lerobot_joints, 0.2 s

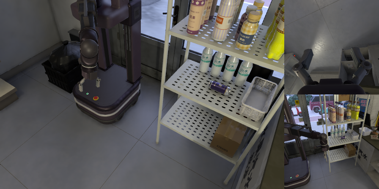R joints -45 93 136 -9 -81 -25, 594 500 237, 22 -1 -97, -92 33 -21, 70. Torso joints 620. Camera 1052 1093 912, -59 -39 -71, -56 83 0
{"j1.pos": -45.0, "j2.pos": 92.9, "j3.pos": 135.6, "j4.pos": -9.4, "j5.pos": -81.1, "j6.pos": -24.8, "grip.pos": 100, "t1.pos": 620.5}

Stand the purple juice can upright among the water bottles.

{"j1.pos": -49.1, "j2.pos": 73.5, "j3.pos": 115.5, "j4.pos": -12.3, "j5.pos": -80.4, "j6.pos": -37.0, "grip.pos": 100, "t1.pos": 619.4}
